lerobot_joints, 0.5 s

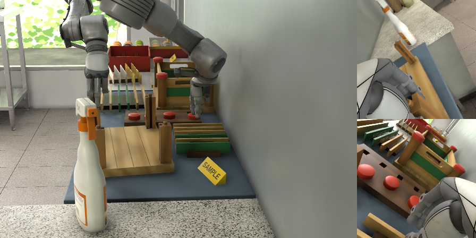R joints 57 33 -79 71 103 -34 -49, 668 -78 875, 1 7 -100, 21 98 7, 13, tips 16 36 134, 26 65 135, 7 65 135, -11 44 71. L joints 49 39 -95 122 36 -39 12, 362 -28 918, -1 -3 -100, 6 100 -3, 23, tips 15 -31 134, 26 -69 136, 8 -70 135, -11 -46 61. Torso joints 912. Base. Camera 229 -1401 1336, 26 91 -33, 96 -27 1
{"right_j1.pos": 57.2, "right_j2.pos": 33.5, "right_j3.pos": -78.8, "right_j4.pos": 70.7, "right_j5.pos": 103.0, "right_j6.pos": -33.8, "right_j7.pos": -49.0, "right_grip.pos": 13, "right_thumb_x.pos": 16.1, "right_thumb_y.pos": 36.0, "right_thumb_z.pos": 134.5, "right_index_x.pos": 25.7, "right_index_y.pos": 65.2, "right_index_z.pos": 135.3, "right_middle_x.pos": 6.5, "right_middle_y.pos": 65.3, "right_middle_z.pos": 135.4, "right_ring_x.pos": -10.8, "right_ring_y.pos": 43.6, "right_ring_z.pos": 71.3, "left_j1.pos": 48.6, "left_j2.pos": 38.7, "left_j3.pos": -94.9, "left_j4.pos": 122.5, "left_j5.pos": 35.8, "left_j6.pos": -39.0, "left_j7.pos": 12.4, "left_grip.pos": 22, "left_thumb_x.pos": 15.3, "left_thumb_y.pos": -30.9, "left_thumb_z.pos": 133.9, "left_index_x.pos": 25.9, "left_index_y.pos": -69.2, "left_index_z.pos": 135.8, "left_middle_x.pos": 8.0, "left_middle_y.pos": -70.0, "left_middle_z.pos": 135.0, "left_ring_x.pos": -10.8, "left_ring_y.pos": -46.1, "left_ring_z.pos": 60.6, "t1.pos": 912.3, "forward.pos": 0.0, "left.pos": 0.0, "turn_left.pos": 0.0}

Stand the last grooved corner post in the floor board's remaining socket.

{"right_j1.pos": 57.2, "right_j2.pos": 33.3, "right_j3.pos": -78.6, "right_j4.pos": 70.4, "right_j5.pos": 103.2, "right_j6.pos": -34.1, "right_j7.pos": -49.2, "right_grip.pos": 13, "right_thumb_x.pos": 16.1, "right_thumb_y.pos": 36.2, "right_thumb_z.pos": 134.7, "right_index_x.pos": 26.0, "right_index_y.pos": 65.3, "right_index_z.pos": 134.9, "right_middle_x.pos": 6.5, "right_middle_y.pos": 64.7, "right_middle_z.pos": 135.5, "right_ring_x.pos": -10.9, "right_ring_y.pos": 43.9, "right_ring_z.pos": 71.6, "left_j1.pos": 47.2, "left_j2.pos": 37.8, "left_j3.pos": -95.6, "left_j4.pos": 119.4, "left_j5.pos": 35.4, "left_j6.pos": -37.3, "left_j7.pos": 11.0, "left_grip.pos": 7, "left_thumb_x.pos": 20.3, "left_thumb_y.pos": -72.7, "left_thumb_z.pos": 113.7, "left_index_x.pos": 22.8, "left_index_y.pos": -46.2, "left_index_z.pos": 126.8, "left_middle_x.pos": 5.8, "left_middle_y.pos": -50.0, "left_middle_z.pos": 125.9, "left_ring_x.pos": -10.8, "left_ring_y.pos": -45.6, "left_ring_z.pos": 60.5, "t1.pos": 911.4, "forward.pos": 0.1, "left.pos": -0.1, "turn_left.pos": 0.0}
